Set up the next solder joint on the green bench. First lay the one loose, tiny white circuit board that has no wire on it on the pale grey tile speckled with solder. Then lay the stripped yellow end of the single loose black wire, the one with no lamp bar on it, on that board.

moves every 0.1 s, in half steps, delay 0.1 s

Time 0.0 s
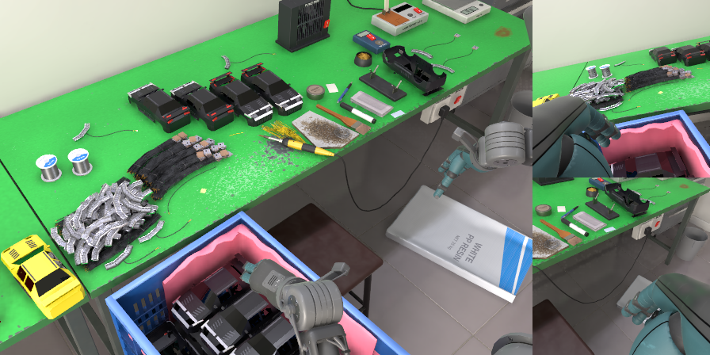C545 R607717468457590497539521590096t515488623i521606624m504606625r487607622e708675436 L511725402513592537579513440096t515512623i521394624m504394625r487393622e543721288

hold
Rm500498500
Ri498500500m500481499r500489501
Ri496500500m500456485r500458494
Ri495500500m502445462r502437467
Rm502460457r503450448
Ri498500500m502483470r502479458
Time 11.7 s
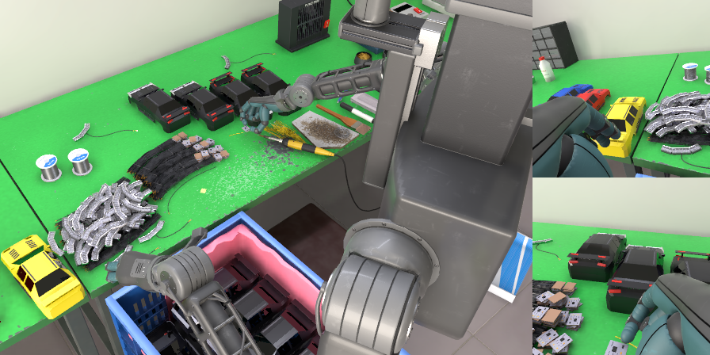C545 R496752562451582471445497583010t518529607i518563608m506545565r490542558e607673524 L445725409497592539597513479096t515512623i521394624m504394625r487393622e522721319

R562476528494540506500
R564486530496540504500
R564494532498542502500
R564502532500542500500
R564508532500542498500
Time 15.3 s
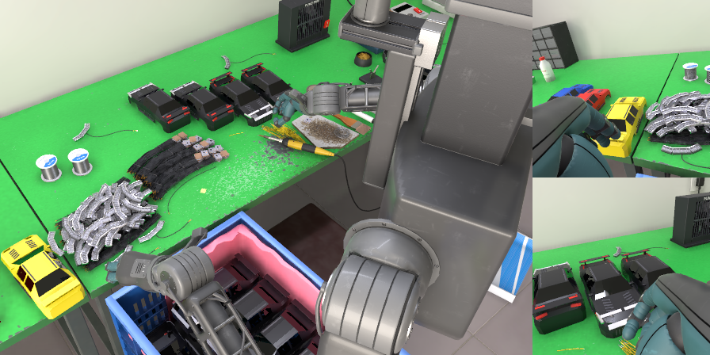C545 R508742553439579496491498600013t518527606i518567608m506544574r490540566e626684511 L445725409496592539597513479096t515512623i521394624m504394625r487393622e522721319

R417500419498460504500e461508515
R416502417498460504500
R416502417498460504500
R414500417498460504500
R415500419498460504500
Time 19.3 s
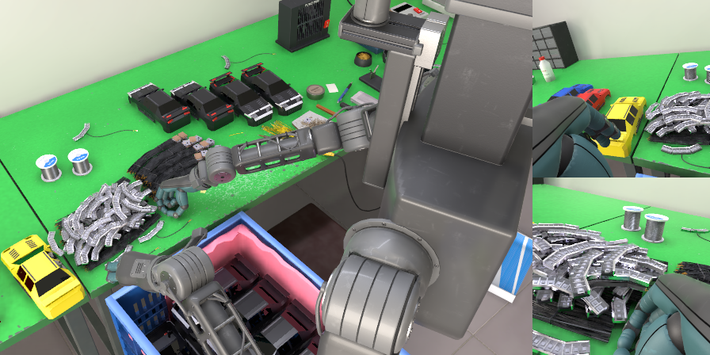C545 R440768487471588462418497557000t518539606i519553608m506543574r490540566e562702498 L445725409497592539597513479096t515512623i521394624m504394625r487393622e522721319

Rt499500499i500498499
Rt500502498i501496497m500500498r500500498
R502502500t500504497i501494496m500500497r500500497e498496504
R502494500t500505497i501494496m500500497r500500497e501494508
R502482502i501494497m500500497r500500497
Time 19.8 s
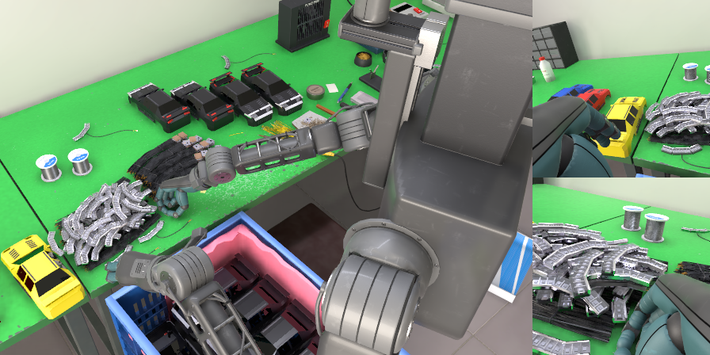C545 R440768487471588462418498557000t518539606i519552608m506543572r490540564e562702498 L444725409496592539597513479096t515512623i521394624m504394625r487393622e522721319

R502472502t500503499i501496498m500500497r500500497
R502462504t500502500i501497499m500500497r500500497
R502456504t500502499m500500497r500501497
R502460504t500503499
Rm500501499r500501499
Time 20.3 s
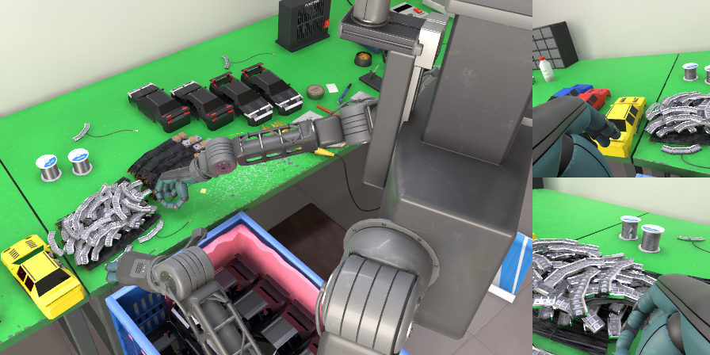C545 R441759488471588462418498557000t518539606i520552608m507543567r490541559e564700502 L445725409496592539597513479096t515512623i521394624m504394625r487393622e522721319

R500494500
Ri500497498
hold
R502496504
R509470515498502502500
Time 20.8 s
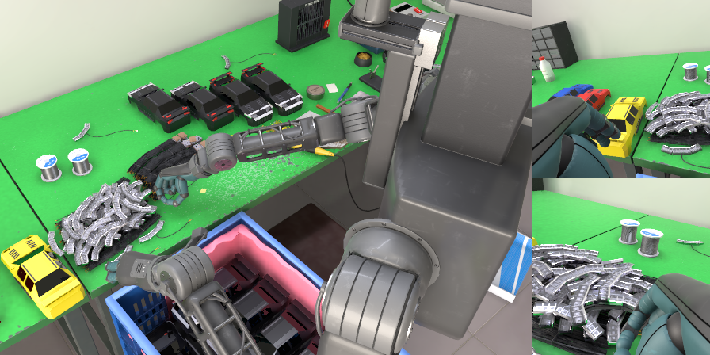C545 R441758488471588462418498557000t518539606i519552608m507544567r490542559e564699502 L445725409496592539597513479096t515512623i521394624m504394625r487393622e522721319

R518442531496506504500
R527416546492508507500r500500501
R533408552490508507500e549464551
R536402556490508507500
R534400556490510507500
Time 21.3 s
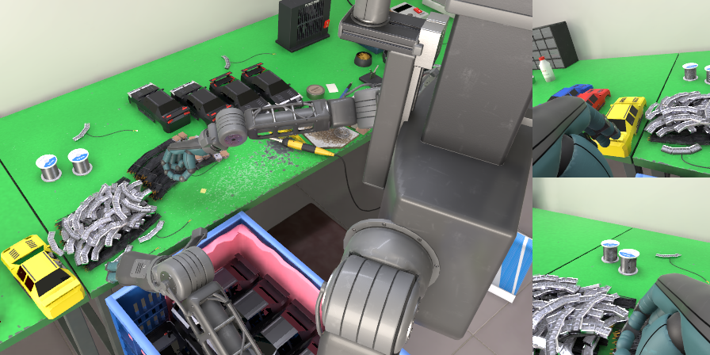C545 R447741497466585460421497561000t518539606i519552608m507544567r490542560e572695510 L445725409497592539597513479096t515512623i521394624m504394625r487393622e522721319

R536402558490512507500t501504498i501496498r500500499
R536404558493514509500t500503498
R540406562493516509500i500497498
R542408561493518509500i500497498
R550414563492520507500
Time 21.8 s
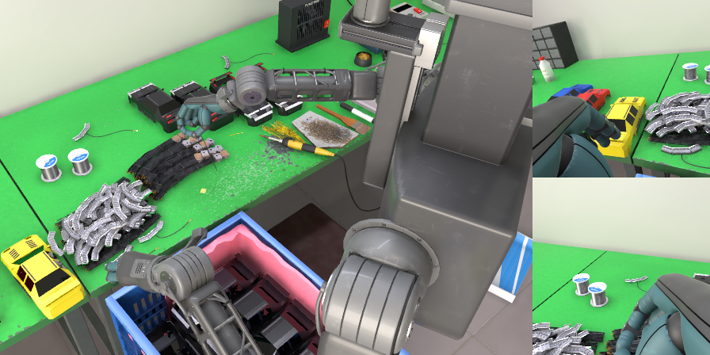C545 R456717512455579459429497570000t517539606i519552608m507544567r490541559e585686519 L445725409497592539597513479096t515512623i521394624m504394625r487393622e522721319

R560426564494522506500e566448526
R576444565494524504500
R589458566496526504500
R596476564498528502500
R600488562500528502500
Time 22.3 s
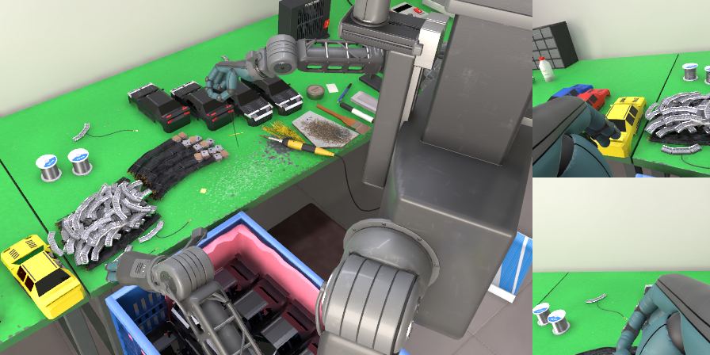C545 R473701529444575466446497584000t517539606i519552608m507544567r490541559e603672525 L445725409497592539597513479096t515512623i521394624m504394625r487393622e522721319

R602494559500528502500
R602494557500528502500
R600494556500528502500
R600494556500528502500e533342480
R604494557498528502500e532378468
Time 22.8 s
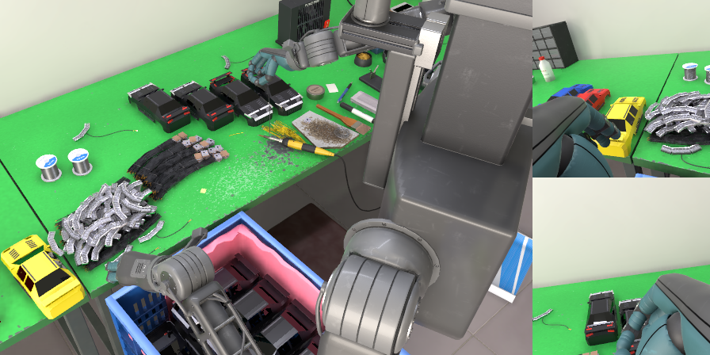C545 R498700544436574481467496594000t517539606i519552608m507544567r490541559e622640525 L445725409497592539597513479096t515512623i521394624m504394625r487393622e522721319

R606494559498530502500e536414464
R606498557498530500500e538432461
R606496553500530500500r500500501e543450459
R607498549500528500500e553474456
R611498543500528500500t500503499e561492454
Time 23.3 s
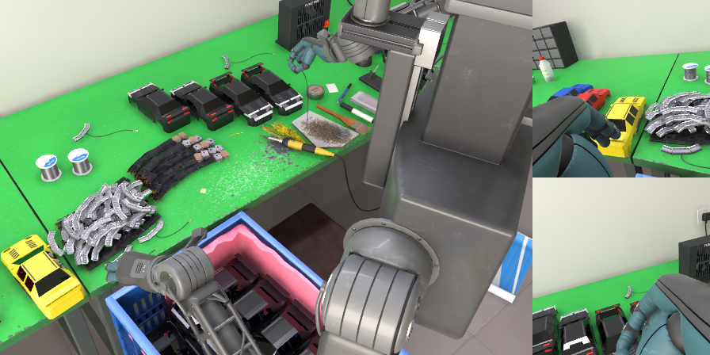C545 R527699560432573499495497600000t517539606i519552608m507544567r490541559e634617514 L444725409497592539597513479096t515512623i521394624m504394625r487393622e522721319

R613500537500528498500e567500450
R614504531500530498500e565506448
R616506525498530498500e560506444
R615506519498528498500e554506442
R611518517500528496500e547506449
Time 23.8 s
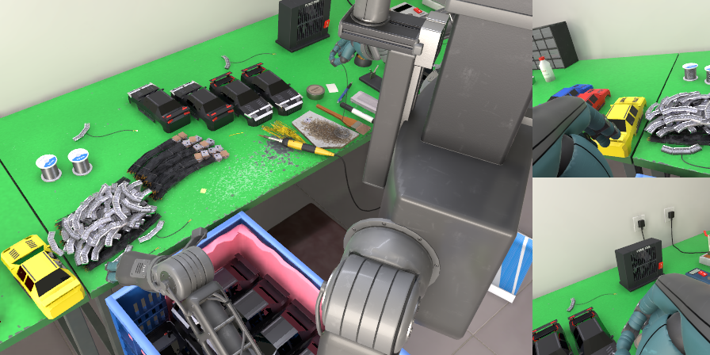C545 R555700568434574514519498598000t517539606i519552608m507544567r490542560e650618501 L445725409497592539597513479096t515512623i521394624m504394625r487393622e522721319

R603532517500528494500e539520459
R581558515497524492500e521532487
R555580512495520490500
R523596509495514488500
R499602508497510490500t500504498i501496498r500500499
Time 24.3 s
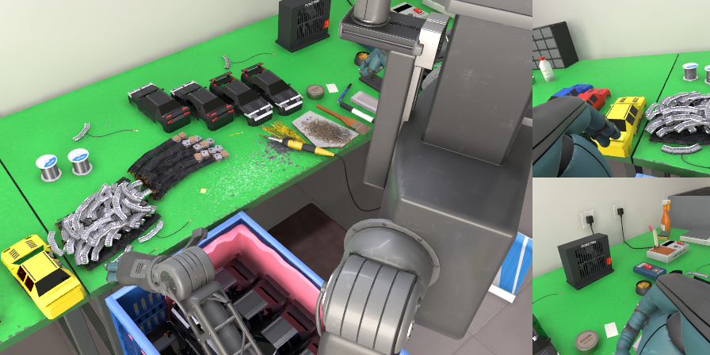C545 R573713572442578524536498593000t517539606i519552608m507544567r490542560e655623497 L445725409496592539597513479096t515512623i521394624m504394625r487393622e522721319

R483598509497506490500t500505497i501495497m500500498r500501498
R473592512495504488500t500503498i500497498m500500499
R465584514495502488500i501496498
R459578517495502488500r500500501
R457570519495502488500
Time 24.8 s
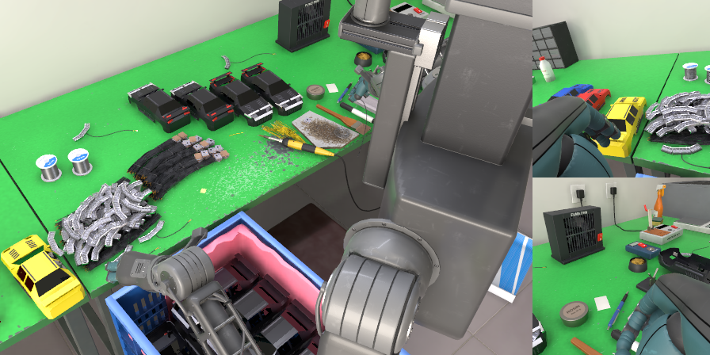C545 R567738575451584524540497592000t517539606i520551608m507544566r490542558e641637515 L445725409496592539597513479096t515512623i521394624m504394625r487393622e522721319

R453564521495502488500i500497498m500500501r500499501
R453558523495500488500t501504498
R451554521495500488500
R453550519495500488500t501503499
R453546519495502488500
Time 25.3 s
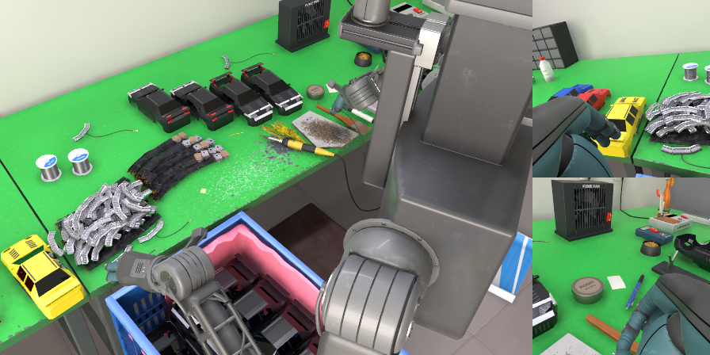C545 R555753580460590520540497592000t517539606i519551608m507544566r490542559e624648524 L445725409496592539597513479096t515512623i521394624m504394625r487393622e522721319

R457540519495502488500
R461532517495500490500
R475518512
R490506505498500496500
hold
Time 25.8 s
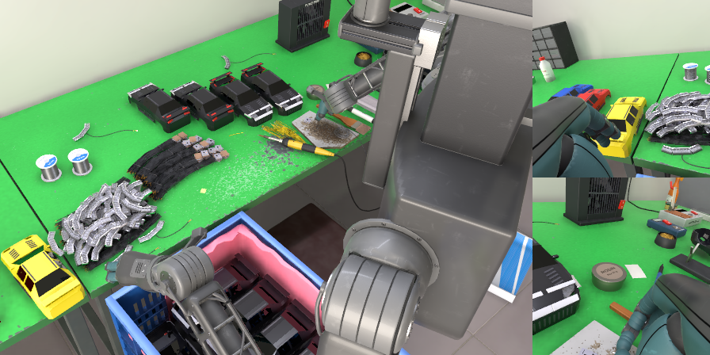C545 R548760584466593517540497592000t517539607i519551608m507544566r490542559e615653527 L444725409496592539597513479096t515512623i521394624m504394625r487393622e522721319

R502500500500500500500
R500500500
hold
hold
R490506505500500498500
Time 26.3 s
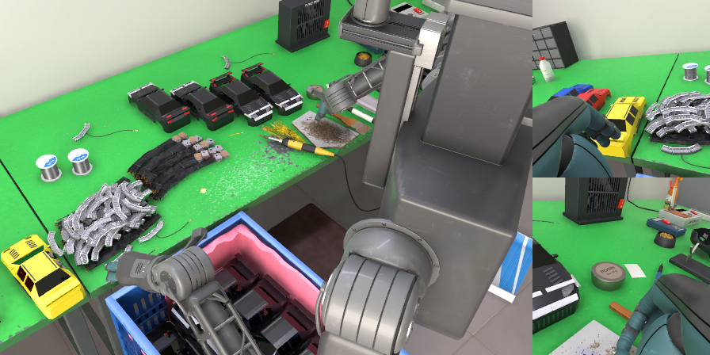C545 R548760583467593517540497592000t517539607i519551608m507544566r490542559e615654527 L445725409496592539597513479096t515512623i521394624m504394625r487393622e522721319

R478514507
R469520510498500496500
R469522510498500496500
R477518510498500496500
R486516505
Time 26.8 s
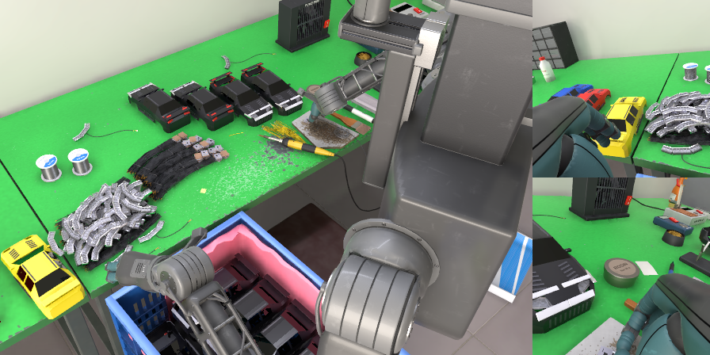C545 R542764585469594516540498592000t517539607i519551608m507544566r490542559e609657528 L445725409496592539597513479096t515512623i521394624m504394625r487393622e522721319

R494514502
R498514500
hold
hold
hold
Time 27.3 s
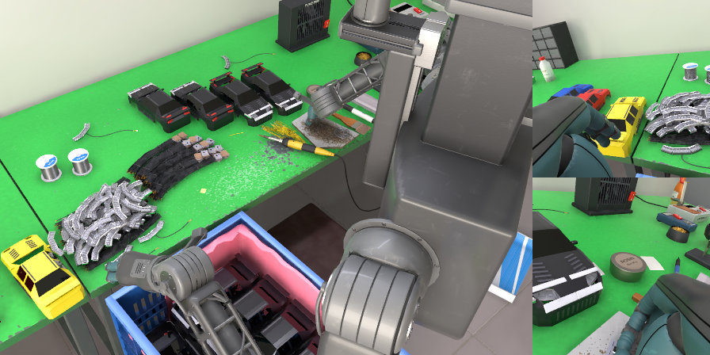C545 R541767586470594516540498592000t517539607i519551608m507544566r490542559e605659529 L445725409496592539597513479096t515512623i521394624m504394625r487393622e522721319

R502500502
Rt500504498
hold
R500502500
R500504500
hold
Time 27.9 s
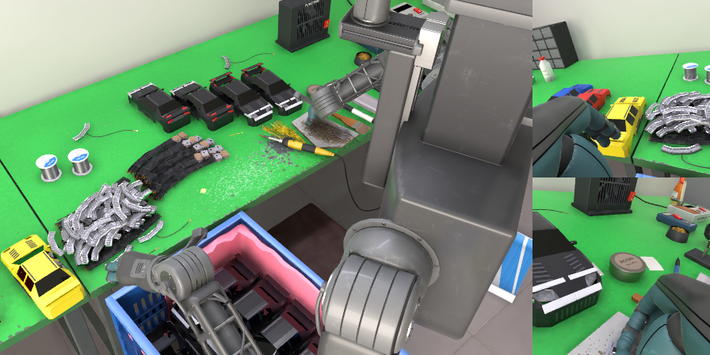C545 R541767586470594516540498592000t517539607i519551608m507544566r490542559e605659529 L445725409496592539597513479096t515512623i521394624m504394625r487393622e522721319

Ri501496498
Rt500505497m500500499
Ri501495497r500501499
Rt500506497i501494496m500500498r500501498
Rm500501498r500501498
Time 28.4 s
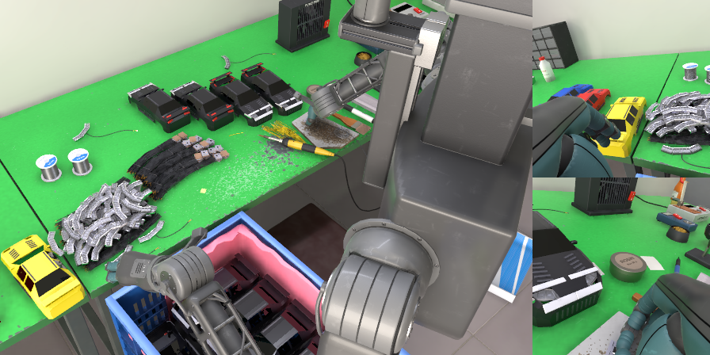C545 R541767586470594516540498592000t517539606i519552608m507544565r490542558e605660529 L445725409496592539597513479096t515512623i521394624m504394625r487393622e522721319

Rt500504498i501496498m500500499
Rt500501500i500499500m500500501r500500501
R500500500t500498500i500502500
R500498500t500496500i499504500r500499501
R500496500t500493501i499509500m500500501r500499501
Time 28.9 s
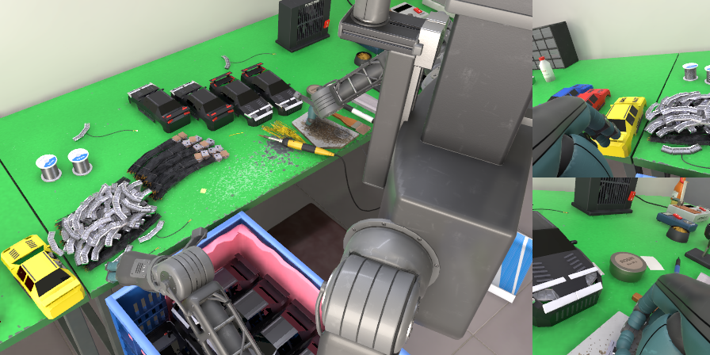C545 R541767586470594516540498592000t517538606i519553608m507545565r490542558e605660529 L445725409496592539597513479096t515512623i521394624m504394625r487393622e522721319

R500488500t499482501i498519499m500499505r500499504
R500478500t499487501m500500506r500499505
R502466498t500491501m500500506r500499505
R508458495502498504500t500497499i499503500m500500504r500499504
R523446490505496510500t500499499
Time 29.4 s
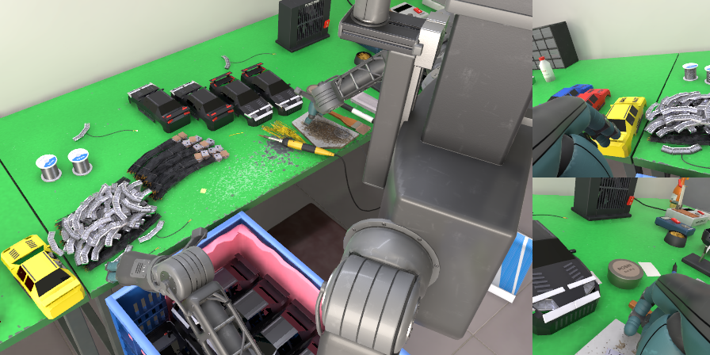C545 R541762586469594516540497592021t517522608i517572607m507544572r490541564e607658529 L445725409496592539597513479096t515512623i521394624m504394625r487393622e522721319

R539438483505492516500
R555428478507488520500r500500501
R561424476508486524500
R556428474508486524500m500500501
R549438477507488522500
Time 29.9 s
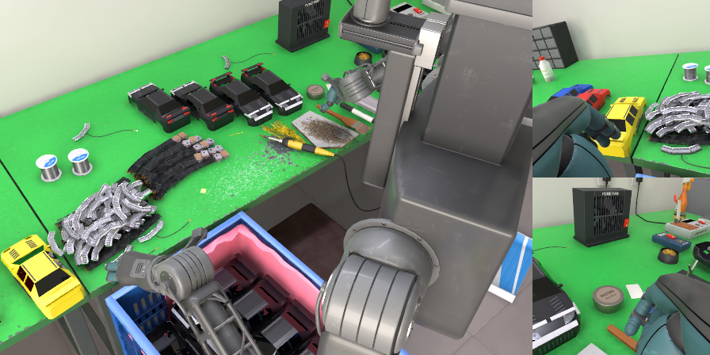C545 R553743581452586518531498595021t517522606i517572608m507544574r490540566e631643521 L445725409497592539597513479096t515512623i521394624m504394625r487393622e522721319

R537454484505490516500
R525468488503494512500e542482471
R512484495e521496485
hold
hold
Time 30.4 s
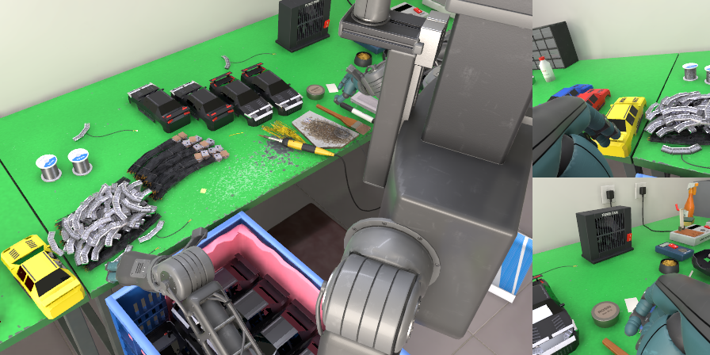C545 R559735578444581518527498596021t517522606i517572608m507544574r490540566e639638516 L445725409497592539597513479096t515512623i521394624m504394625r487393622e522720319

hold
hold
hold
hold
hold
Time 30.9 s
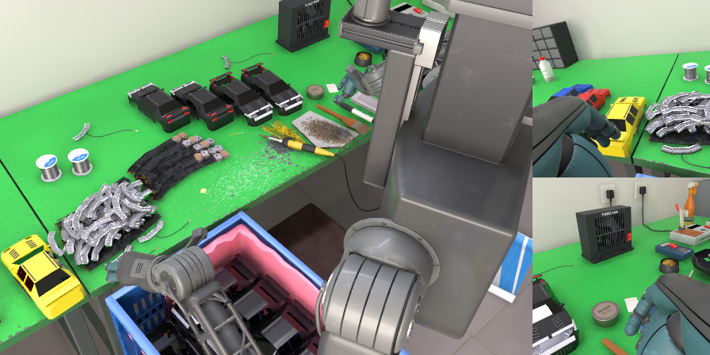C545 R559736578444581518527498596021t517522606i517572608m507544574r490540566e639638516 L445725409496592539597513479096t515512623i521394624m504394625r487393622e522721319

hold
hold
hold
hold
hold
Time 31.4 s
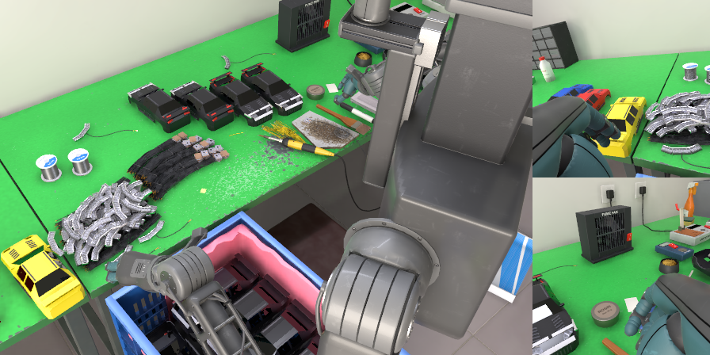C545 R559736578444581518527498596021t517522606i517572608m507544574r490540566e639638516 L445725409496592539597513479096t515512623i521394624m504394625r487393622e522721319

done
